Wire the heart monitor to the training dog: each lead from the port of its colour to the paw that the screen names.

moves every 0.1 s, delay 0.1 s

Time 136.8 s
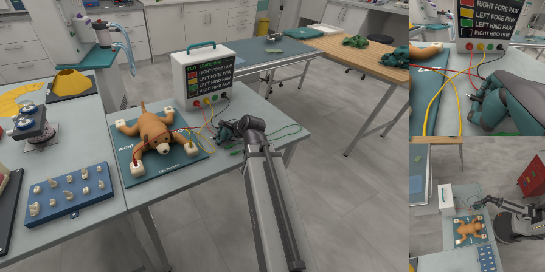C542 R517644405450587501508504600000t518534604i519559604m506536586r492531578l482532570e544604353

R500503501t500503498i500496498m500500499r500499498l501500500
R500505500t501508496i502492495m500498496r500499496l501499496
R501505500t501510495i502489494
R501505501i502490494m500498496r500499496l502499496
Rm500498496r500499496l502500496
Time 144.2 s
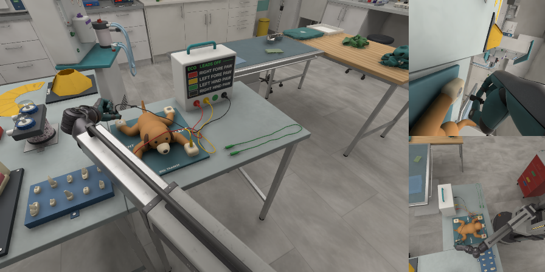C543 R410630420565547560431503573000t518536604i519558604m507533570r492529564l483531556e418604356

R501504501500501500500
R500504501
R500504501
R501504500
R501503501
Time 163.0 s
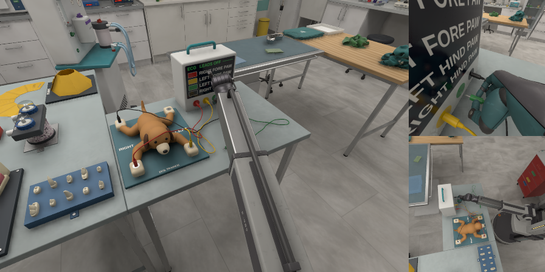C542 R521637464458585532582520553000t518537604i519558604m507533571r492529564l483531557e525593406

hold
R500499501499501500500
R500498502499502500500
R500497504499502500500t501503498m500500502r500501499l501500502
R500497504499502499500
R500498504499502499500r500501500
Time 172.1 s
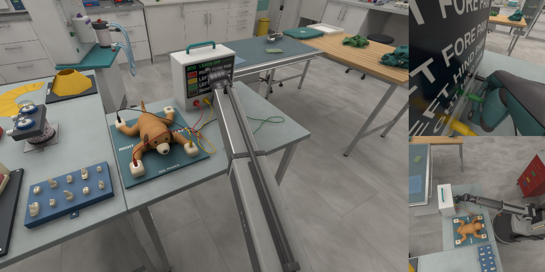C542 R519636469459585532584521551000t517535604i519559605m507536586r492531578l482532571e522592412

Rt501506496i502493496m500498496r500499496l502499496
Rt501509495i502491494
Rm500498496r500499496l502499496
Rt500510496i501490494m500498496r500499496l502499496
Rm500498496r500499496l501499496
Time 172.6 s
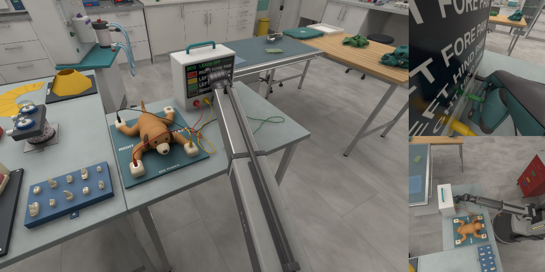C542 R519636469459585532584521551000t518536603i520558603m507534583r492530575l483531566e522592412

Rm500499496r500499496l501499496
Rt502512493i503487492m500499496r500499496l501500497
Rt503519487i505481485m500499496r500499496
R501499500t504523483i506478481m500499496r500499496l500501498
Ri506478481m500499496r500499496
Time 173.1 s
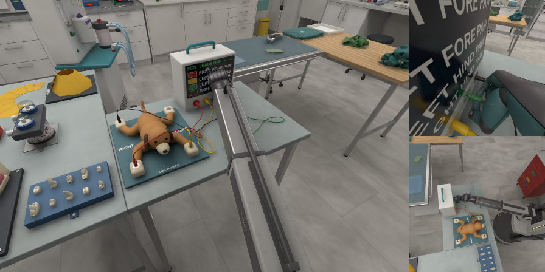C542 R519636469459585532584521551000t518537604i519557603m507532575r492529569l484530560e522592412

Rt504525481i506478480r500499496l500500498
Ri506478481m500500497r500500496l500500498
hold
Rt503523482i505480484m500500497r500500497l500501499
R500500501t502519486i504483488m500500496r500500496l500501498
Rt502515489i503487491r500500496l500500497
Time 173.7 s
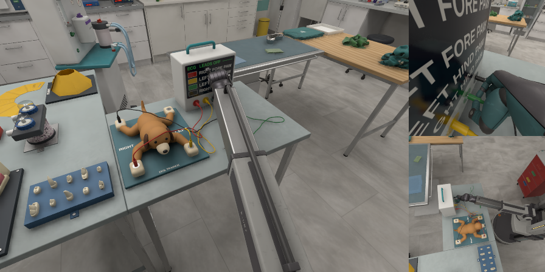C542 R519636469459585532584521551000t518537604i519556603m507532571r492528564l483531557e522592412

R500500502t501512491i502489493l501500499
Rt502515489i503486491m500501500r499501499l501500501
R499500502t502517487i503484488m500501501r499501500
Rt503519485i503482486
R499501503t504522483i504480484l501500502
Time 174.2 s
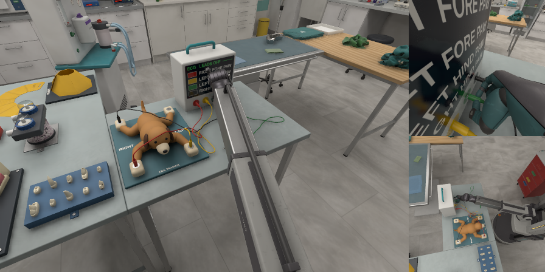C542 R519636469459585533584521551000t517537604i520557604m507532569r492528562l483531555e522592412

R498501504t505524481i505479482
R497500506t505525479i505478481
R495500509i505478482
R494500511
R494500511t506524480i506478481
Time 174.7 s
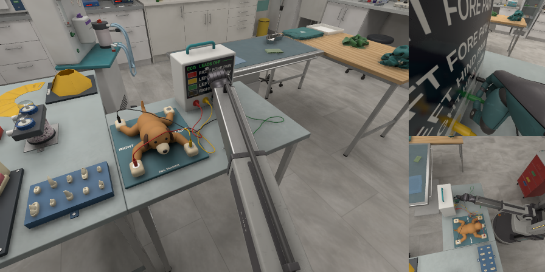C542 R519636471459585533584521551000t515537604i519556603m507532569r492529563l483531556e521592414

R495500511
hold
R495500507
hold
R496501505
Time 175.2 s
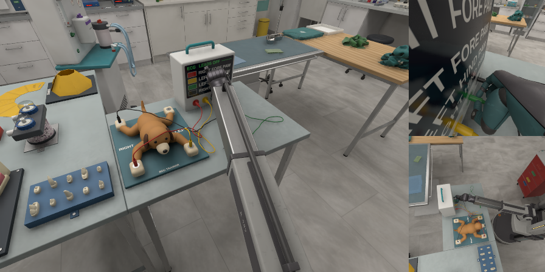C542 R518635473459585533584521550000t514538604i519557603m507532569r492529563l483531556e521592415

R497502505
R498502505
R499501505
R498500504
hold
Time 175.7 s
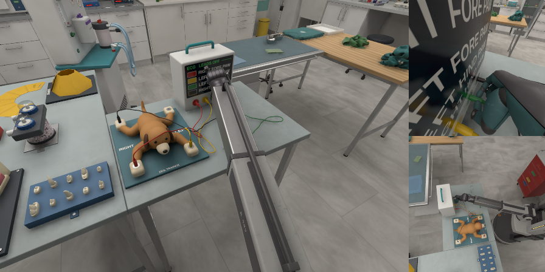C542 R518636473459585533584521551000t514538604i519557603m507532569r492529563l483531556e521592416

hold
R498501502
R500502498
R502502495
R502501495
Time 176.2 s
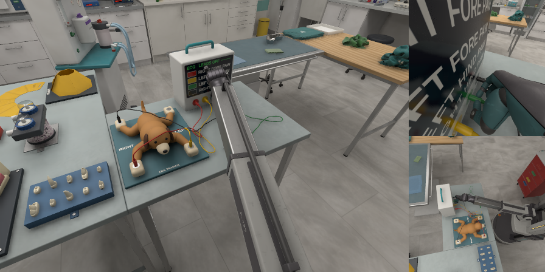C542 R518636472459585533584521551000t516538604i519557603m507532569r492529563l483531556e521592414

hold
hold
R501499500
hold
hold
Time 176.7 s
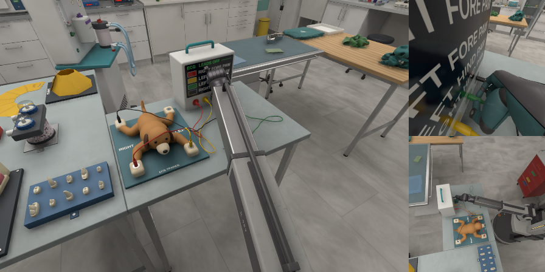C542 R518636472459585532584521551000t517538604i519557603m507532569r492529563l483531556e521592414

hold
R501500500
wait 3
Rt502519487i504483487r500500499l500500501
Rt500506497i501495497r500500499l500500501
Rt500499500i500501500r500500499l501500500
Rr499500500l501500500
Rt501499499r499500500
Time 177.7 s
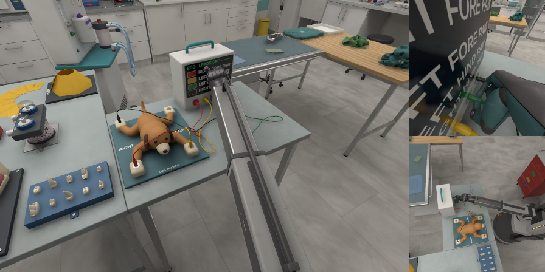C542 R518636472459585532584521551000t516536605i519559604m507532569r492529564l483531556e521592415

Rt501499499i500501500r499500500
Rt500497499i499503500r500500499
Rt500493500i499507501m500500503r500500503l500500505
Rt500491500i498509502m500502511r500501507
Rt501495500i499506501m500501508r500501505l500501507
Rt501499499i500502500m500500508r500502509l500501510
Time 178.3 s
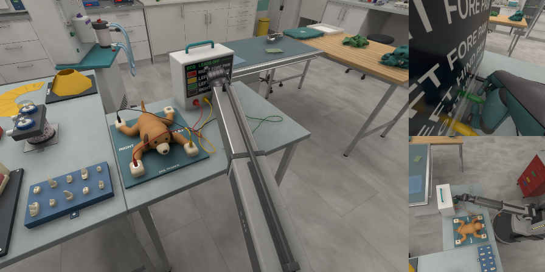C542 R518636472459585532584521551008t517527605i518567605m507533577r492529569l482531561e521592415

Ri500499500m499502507l500501508
R501498499t500501500m499503507r499502506l500501504
R505493495t500501500r499501503l500501502
R509486491m500501503l500501502
R513479486501497500500m500501502r500500501l500500503
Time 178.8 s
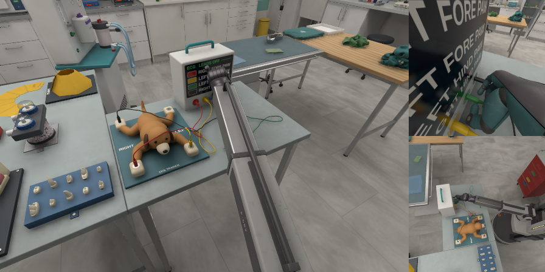C542 R520633470459585532584521551008t517529604i518567605m506536585r491531577l482532568e523589413

R515475482501492500500l500500502
R517478473502487500500
R517484465502483500500
R514490462502481499500
R512495464502481499500
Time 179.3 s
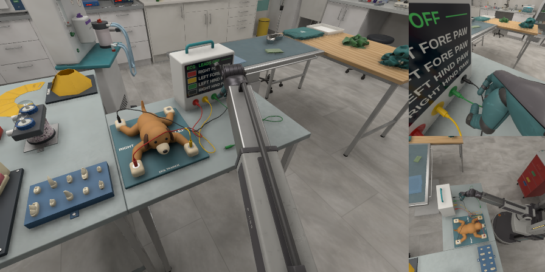C542 R527623455453585524569518570007t518529604i518567605m506536586r491531578l482532570e536583396

R511498466502481500500
R510500468502481500500
R509500469502481499500
R508501469502481499500
R508502470502481500500
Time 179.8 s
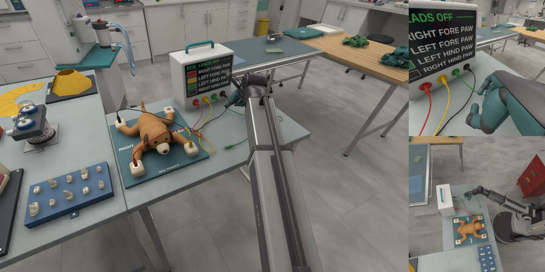C542 R531623438448585512544514589007t518529604i518567605m506536586r491531578l482532570e547584383

R508502471502481500500
R508502470502481499500
R508502470502481499500
R507503470501481500500
R507503470501481500500
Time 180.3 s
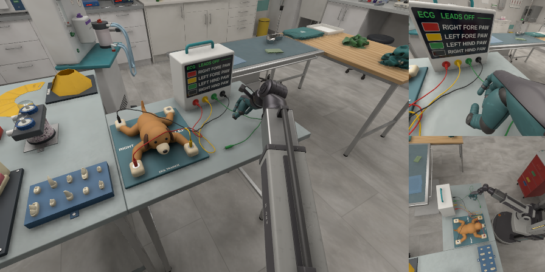C542 R535624421447585498511510599007t518529604i518567605m506536586r491531578l482532570e558586372

R507504469502481499500
R507505467502481499500
R506508465501481500500
R504511466501481500500
R500518469501482499500
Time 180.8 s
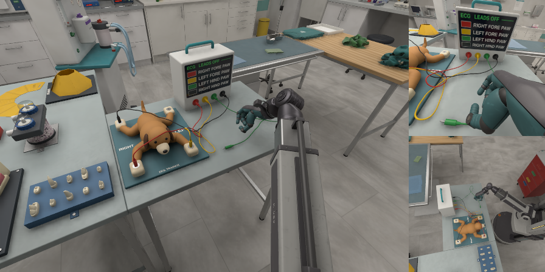C542 R538627401452586482474505596007t518529604i518567605m506536586r491531578l482532570e568590361

R496524473501483499500
R493524483501488499500
R493521493500493500500
R495512499500496500500
hold
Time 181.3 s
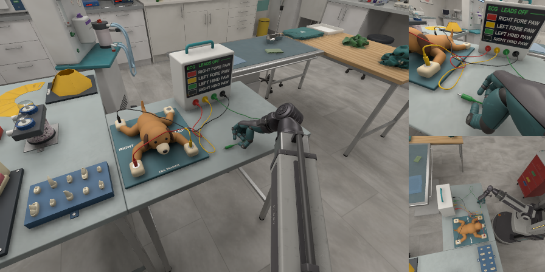C542 R535637393456587475456504590007t518529604i518567605m506536586r491531578l482532570e568598358

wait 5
R500500501
hold
hold
R500501501
R495504502
R490506504
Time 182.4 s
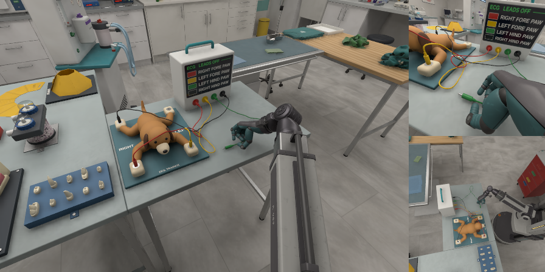C542 R535638393457587475456504590007t518529604i518567605m506536586r491531578l482532570e567599358

R487507502499500500500
R487507500
R490507498
R493507498
R496507499
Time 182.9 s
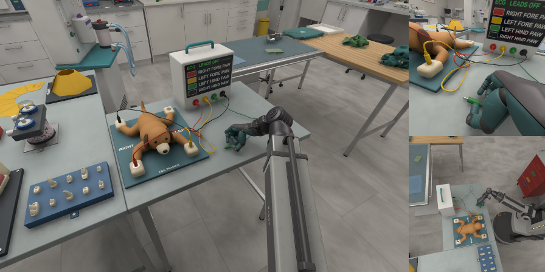C542 R529642393457587474456504589007t518529604i518567605m506536586r491531578l482532570e562602358

R499507500
R500505500
R501504501
hold
hold
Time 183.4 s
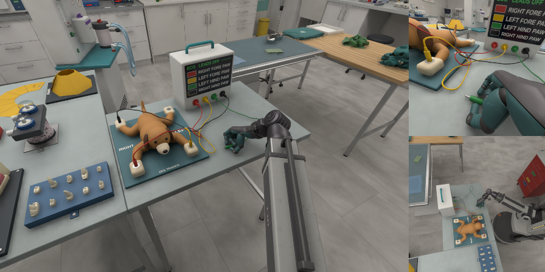C542 R528644393457587474455504589007t518529604i518566604m506536586r491531578l482532570e562604358

hold
Rt500503500i500497500
Rt500505500i500496500
hold
Rt500503500i501496500
Rt500502500i501496500
Rt500502500i501496500
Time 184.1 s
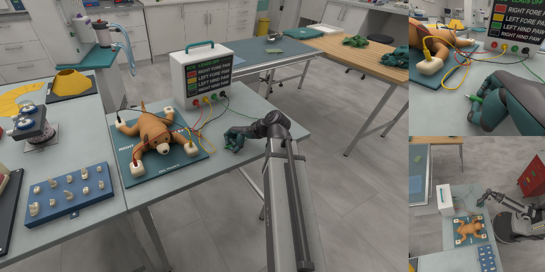C542 R528644393457587474456504589000t518534604i519560604m506536587r491531578l482532570e562604358

Rt500503500i500496499
R500502500t500501499r500500499
R500503500t500506497i501494496m500498497r500499496l501500498
R500504501t501509495i502490494m500498496l502499496
R500504501t501510495m500498496r500499496
